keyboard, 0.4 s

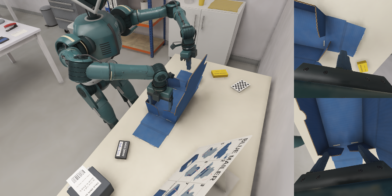R 25 670 615, 2 100 6, 88 1 -47, 92. L 204 648 880, 12 99 -7, 54 0 84, 0. Base. Camera 762, -4 71 70, 100 6 0

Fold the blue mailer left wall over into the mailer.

R> d3 f2 s2 x13
